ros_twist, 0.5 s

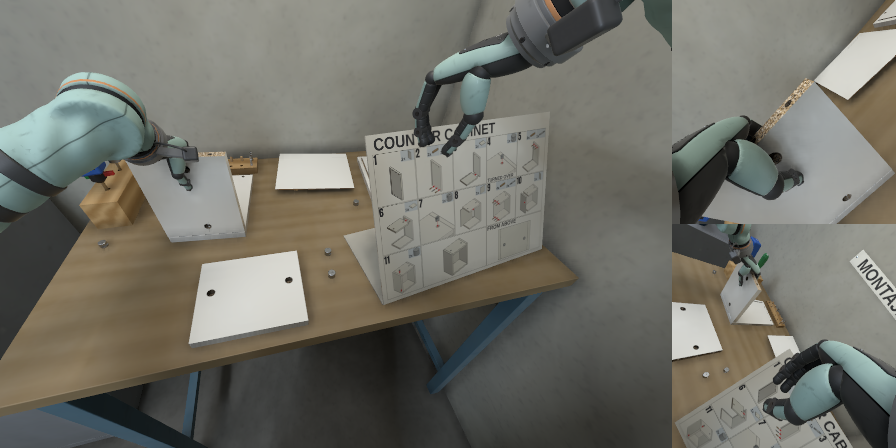R 438 -217 305, 0 0 -100, 91 42 0, 18, tips 12 24 105, 18 55 105, 4 55 106. L 648 136 151, 12 -1 -99, -99 8 -12, 9, tips 14 -28 104, 18 -49 105, 6 -50 106. Base. Head -14 32. Camera 179 -22 440, 71 -20 -68, -24 -97 5

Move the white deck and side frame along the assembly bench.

right_twist: {linear: {x: 0.000, y: 0.000, z: 0.000}, angular: {x: 0.00, y: 0.00, z: 0.00}}
right_gripper: {position: 0.018}
right_thumb: {thumb_x: 0.000, thumb_y: 0.000, thumb_z: 0.000}
right_index: {index_x: 0.000, index_y: 0.000, index_z: 0.000}
right_middle: {middle_x: 0.000, middle_y: 0.000, middle_z: 0.000}
left_twist: {linear: {x: -0.001, y: -0.001, z: 0.063}, angular: {x: 0.00, y: 0.00, z: 0.00}}
left_gripper: {position: 0.000}
left_thumb: {thumb_x: 0.004, thumb_y: 0.000, thumb_z: 0.001}
left_index: {index_x: 0.000, index_y: 0.000, index_z: 0.000}
left_middle: {middle_x: 0.000, middle_y: 0.000, middle_z: 0.000}
cmd_vel: {linear: {x: 0.000, y: 0.000}, angular: {z: 0.000}}
head: {pan: 0.00, tilt: 0.00}
